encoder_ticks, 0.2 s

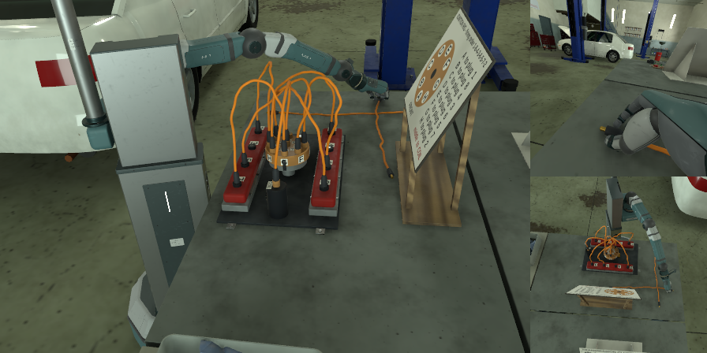R joints 81 79 42 7 46, 230 -823 867, 49 -30 -82, -44 -90 7, 9, tips 15 30 125, 15 64 126, 6 43 75. Torso joints 664. Base. Camera -1439 -234 1660, 84 -6 -55, -12 -99 -7
2966,2951,2523,2127,2571,9,15,30,125,15,64,126,6,43,75,664,0,0,2048

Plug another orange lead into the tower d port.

2966,2951,2523,2128,2571,2,15,35,125,16,58,126,6,43,75,664,0,0,2048
